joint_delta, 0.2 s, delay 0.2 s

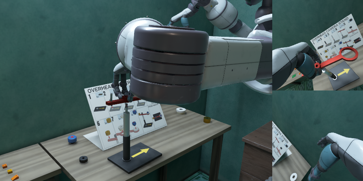R joints 81 72 -26 124 -106 96 -139, 592 -382 467, 0 0 -100, 100 0 0, 119, tips 21 -14 152, 34 130 154, 9 130 155. L joints 136 77 -111 139 66 -62 52, 543 249 301, -1 0 -100, -96 29 1, 18, tips 21 -37 153, 34 -74 155, 9 -77 154. Torso joints 477. Camera 33 1043 627, 48 -82 -31, -86 -51 1

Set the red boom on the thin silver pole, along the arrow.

Rt500500500i500500500m499500500 L489510504507479511560485t505469489i497516494m498515493
